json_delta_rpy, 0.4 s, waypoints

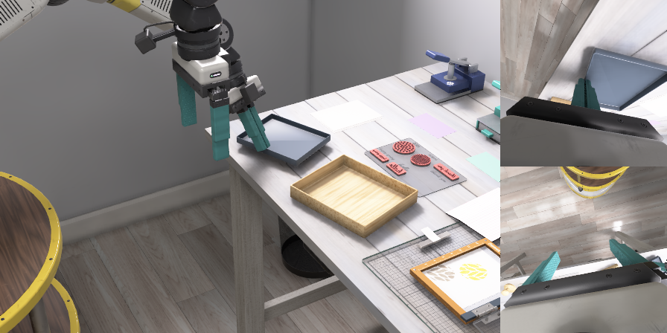R 515 -196 306, 0 0 -100, 0 100 0, 110. L 785 119 35, 20 -46 -86, 92 40 0, 2. Camera 93 -1190 949, 38 75 -55, 88 -47 -3

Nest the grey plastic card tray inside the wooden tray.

{"right": {"rotation": {"roll": 0.0, "pitch": -0.1, "yaw": 0.0}}, "left": {"position": {"x": 2.6, "y": -36.8, "z": 42.9}, "rotation": {"roll": 0.0, "pitch": 0.0, "yaw": -1.4}, "grip": 0.00}}
